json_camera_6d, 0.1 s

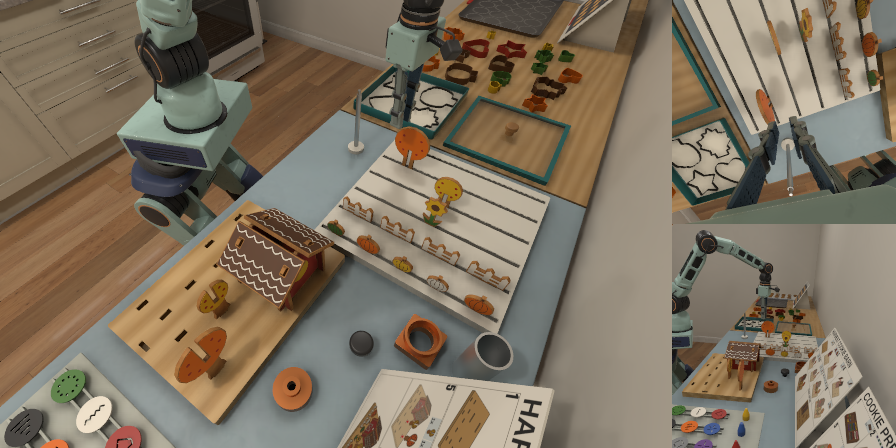R 140 -233 721, 0 61 79, -63 61 -47, 22. Base. Camera 609, 0 -61 -79
{"arm": {"position": [0.140, -0.233, 0.721], "rotation": [0.773, 0.505, -0.385, -0.634, 0.613, -0.471], "gripper": 0.022}, "base": [0.000, 0.000, 0.000]}

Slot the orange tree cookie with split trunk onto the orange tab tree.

{"arm": {"position": [0.157, -0.242, 0.739], "rotation": [0.820, 0.456, -0.346, -0.572, 0.656, -0.493], "gripper": 0.022}, "base": [0.000, 0.000, 0.000]}
